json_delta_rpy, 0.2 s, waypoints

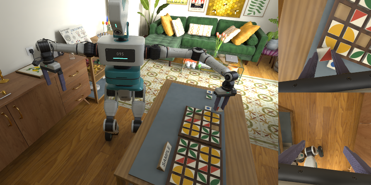R 350 -390 241, 0 0 -100, -42 -91 0, 128. L 298 710 76, 0 0 -100, 18 -98 0, 44. Base. Camera 1221 170 818, -82 -3 -57, -5 100 2

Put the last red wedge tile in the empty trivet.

{"right": {"position": {"x": -0.1, "y": 0.0, "z": 0.0}}, "left": {"position": {"x": 62.2, "y": -25.3, "z": -2.0}, "rotation": {"roll": 0.3, "pitch": -0.4, "yaw": -13.5}, "grip": 0.32}}
